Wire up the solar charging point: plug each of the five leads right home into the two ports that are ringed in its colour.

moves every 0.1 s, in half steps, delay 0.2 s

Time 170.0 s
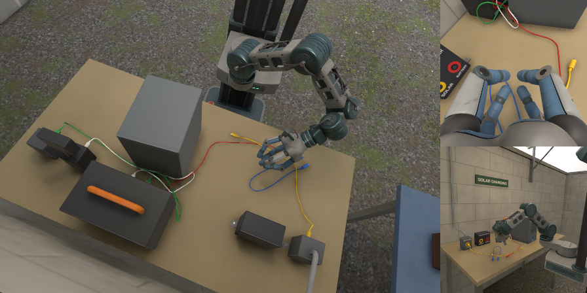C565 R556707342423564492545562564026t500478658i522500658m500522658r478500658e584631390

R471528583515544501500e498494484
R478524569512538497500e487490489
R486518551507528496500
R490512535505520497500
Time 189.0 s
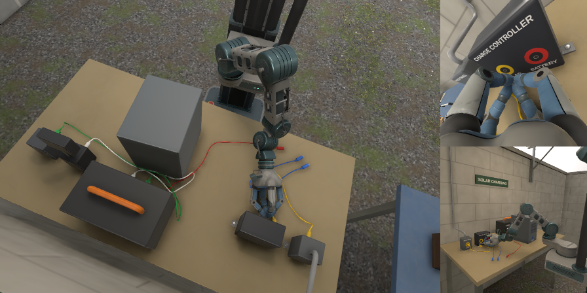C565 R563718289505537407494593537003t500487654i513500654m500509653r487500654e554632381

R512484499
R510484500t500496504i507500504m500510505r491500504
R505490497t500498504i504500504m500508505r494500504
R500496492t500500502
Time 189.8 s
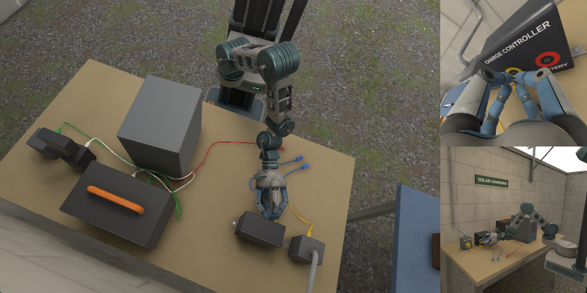C565 R565715286505536407494593536010t500488657i516500657m500517657r483500657e554631382

R497500495t500505500i495500500m500503500r504500500
Ri495500500r504500500
Ri494500499r502500500
Rt500504498i496500498m500499499r501500499
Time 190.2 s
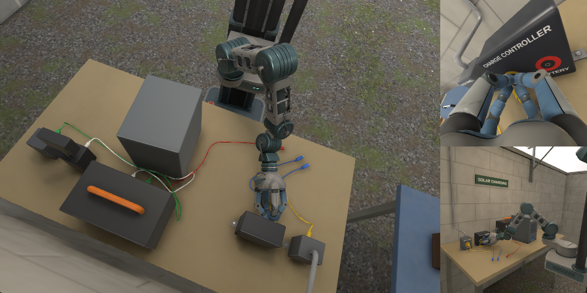C565 R564715285505536407494593536008t500491659i513500658m500518657r485500658e553631381

Rt500506497i493500496m500495498r505500497
R500500502t500502498i497500497m500497499r503500498
R503498505t500494499i504500498m500502500r497500499
R504498509t500487499i510500499m500506501r492500500
R505498511t500487499i510500499m500507501r491500500
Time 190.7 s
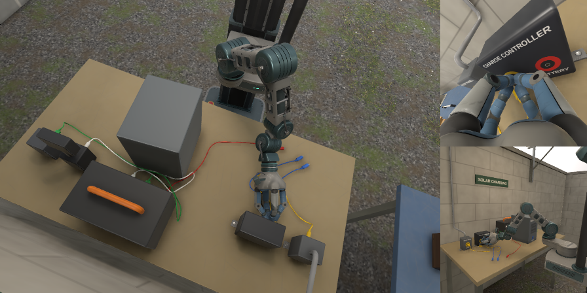C565 R564715285505536407494593536005t500491658i513500658m500515656r486500657e553631382

R500500516
R497504523t500496500
R498504517i501500500r499500500
R499502506
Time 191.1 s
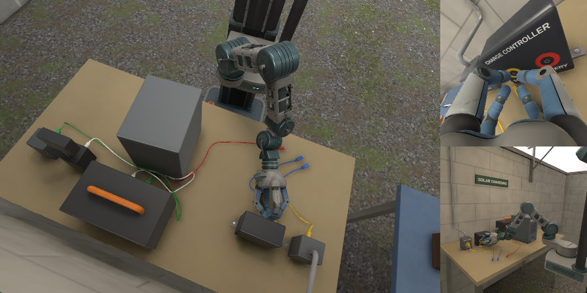C565 R565715289505536407494593536026t500478657i523500657m500522657r477500657e554630383

hold
hold
R500498502502506489500i499500500m500499500r501500500
R501494504503514479500t500503499i496500499m500496499r504500499
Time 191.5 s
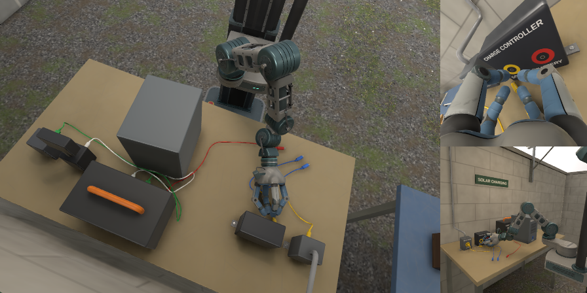C565 R565715290505536407494593536026t500478657i523500657m500523657r477500657e555630383

R503490503503522468500t500501500i501500500m500499500r501500500
R505490503503528460500i500500501
R505490505505532453500i501500501
R504488507506536447500t500499500
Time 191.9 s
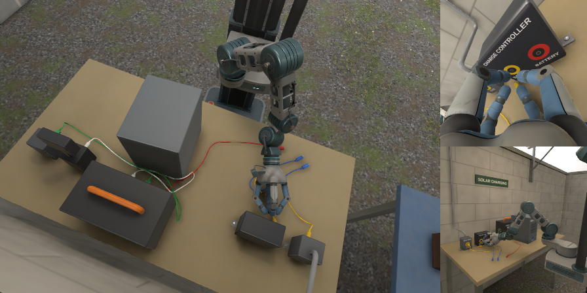C565 R565713291500537407521591537023t500479657i522500657m500521657r479500657e558629384

R503488505505540443500
R503492503505540443500
R505494503503540444500
R501494504502540442500
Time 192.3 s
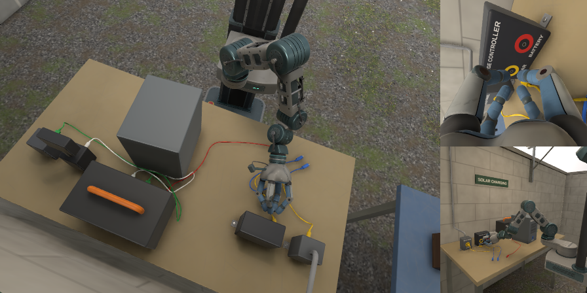C565 R566711292491543410564571528025t500478657i522500658m500521657r479500657e561626387

R503496503500540442500
R502496501501540444500
R502498500501540444500
R500500500498540443500
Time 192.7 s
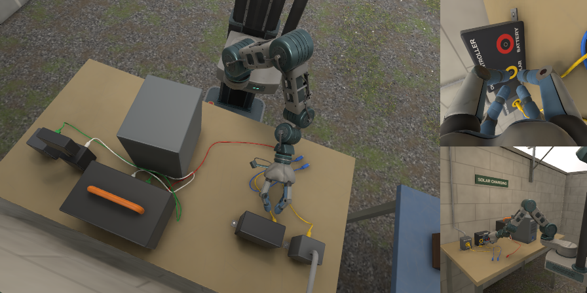C565 R566711293484549414593537504025t500478657i522500658m500521657r479500657e563624388

R502500500498538443500
R502500500498538443500
R500500500499540445500
R500500500499540445500
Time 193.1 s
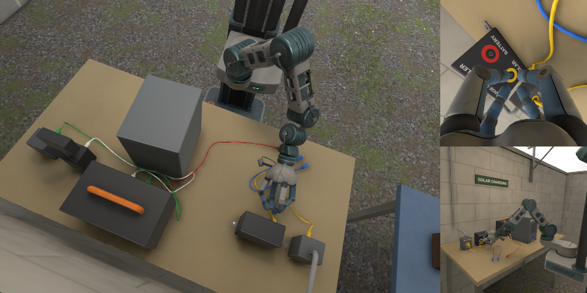C565 R566711293482556419597495475025t500478657i522500658m500521657r479500657e562623388

R500498500496540443500
R500500500496542443500
R500500500499542445500
R500500500497540445500
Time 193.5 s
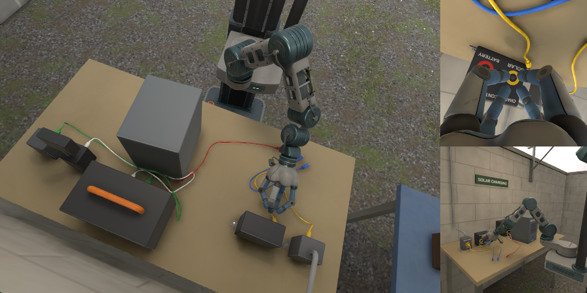C565 R566711293483562423574457448025t500478657i522500658m500521657r479500657e561621389

R498500500497540445500
R498500500496540443500
R500500500496540443500
R498500500499540445500
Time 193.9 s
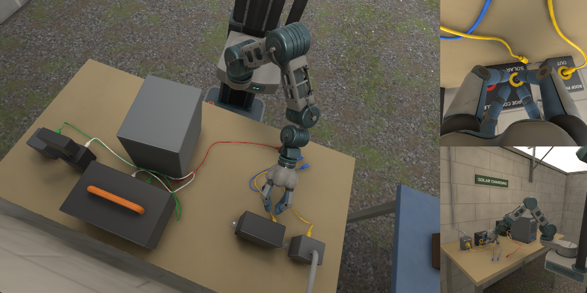C565 R566711293487567427532433433025t500478657i522500658m500521657r479500657e558620389

R498498500499540445500
R498498500499542445500
R498500500498542443500
R500500500498540443500
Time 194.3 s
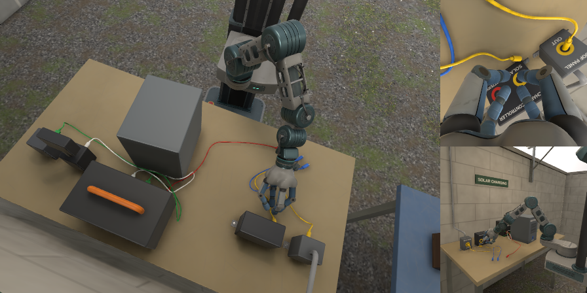C565 R566711293494570429474430433025t500478657i522500658m500521657r479500657e554618390

R499500502499540445500
R500500502499540445500
R500502502500540442500
R499500502500540442500
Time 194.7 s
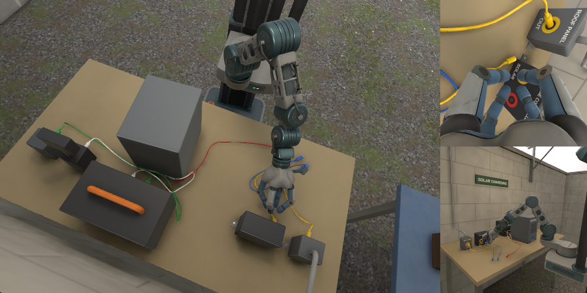C565 R567711293501571429435447446025t500478657i522500658m500521657r479500657e551617390

R499500502500538442500
R500502502501538444500
R500504502501538444500
R501506506502538442500
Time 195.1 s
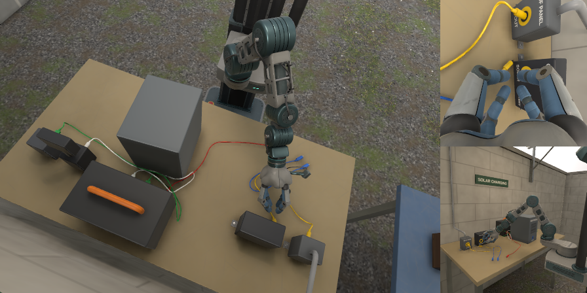C565 R567711294510568428406482471025t500478657i522500658m500521657r479500657e547616391

R499506506502538442500
R499506504503538444500
R503508503502534448500
R503508503501530452500
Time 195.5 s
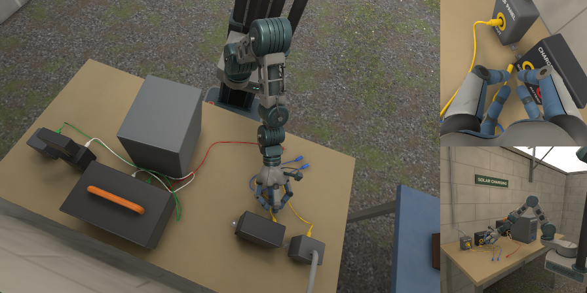C565 R567713295517564425403524499025t500478657i522500658m500521657r479500657e545617390

R501506504501524461500
R500504502501518469500
R500504502501514477500
R500504502501510485500
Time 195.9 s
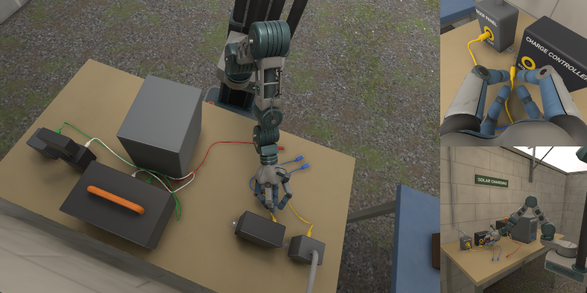C565 R568714295521559422416552517025t500478657i522500658m500521657r479500657e544618388

R500502500500506492500
R500500500
Re493504504
hold
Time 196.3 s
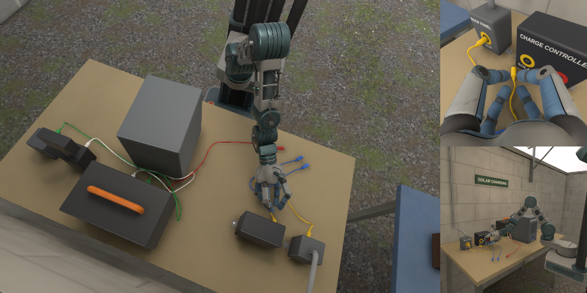C565 R568714295521557421422558521025t500478657i522500658m500521657r479500657e544618387

hold
hold
hold
hold
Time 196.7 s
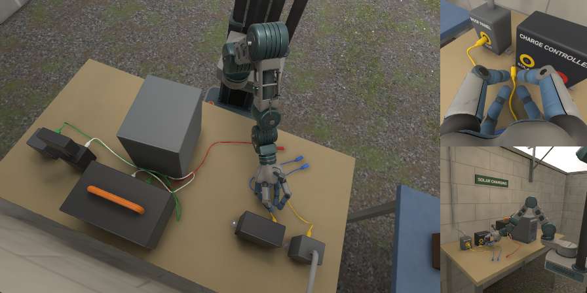C565 R568714295521557421421558521025t500478657i522500658m500521657r479500657e543618388

R503508489
R508516475
R510522467500502502500
R509522463
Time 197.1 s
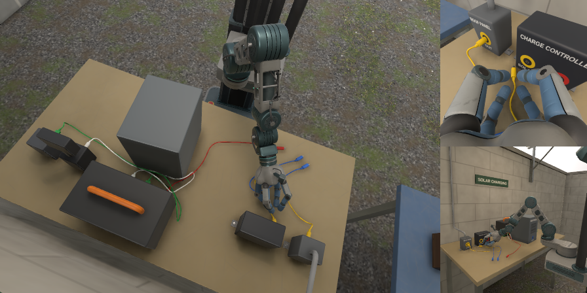C565 R568716293521557421421558521025t500478657i522500658m500521657r479500657e544620385

R507522469
R505522478
R503520489
R501518498
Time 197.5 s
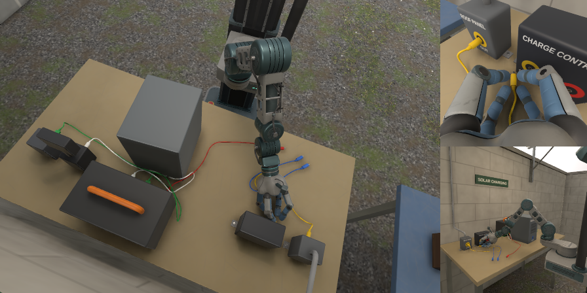C565 R570721286520558421421557522025t500478657i522500658m500521657r479500657e547625379

R498516500
R498516500
Rm500503501r497500501
Rt500504501i495500500m500499502r501500502
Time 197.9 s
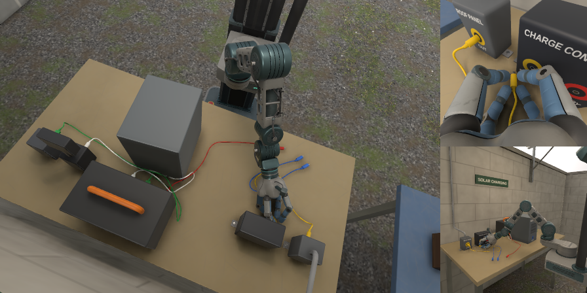C565 R570723286520557420421558521022t500478657i522500658m500518656r482500656e547627378

Rt500504500m500499502r501500502
Rt500505500i495500500m500499502r501500502
Rt500506500i494500500m500504502r496500502
Rt500505500i495500500m500505501r495500501
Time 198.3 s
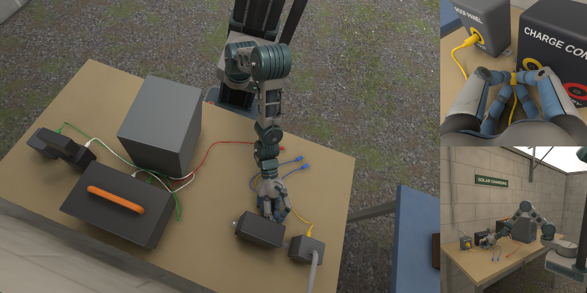C565 R570723286520557420421558521015t500482658i518500658m500516656r485500656e547627378

Rt500505500i494500500
Rt500506500i494500500
Rt500505500i494500500
Rt500506500i494500500
